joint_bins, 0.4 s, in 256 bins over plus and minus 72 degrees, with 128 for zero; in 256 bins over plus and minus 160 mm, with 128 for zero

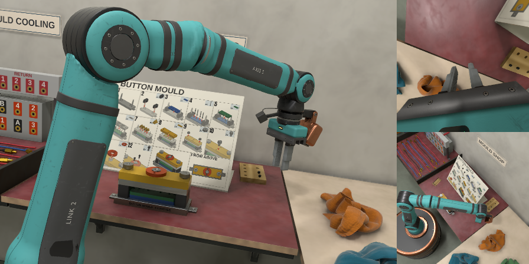R joints 24 7 94 0 79 10, 670 -266 134, -1 0 -100, 55 84 0, 26. Base. Camera -311 -484 444, 87 43 -24, 47 -88 11

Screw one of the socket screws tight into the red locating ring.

118 138 120 127 126 95 61 128 128 128
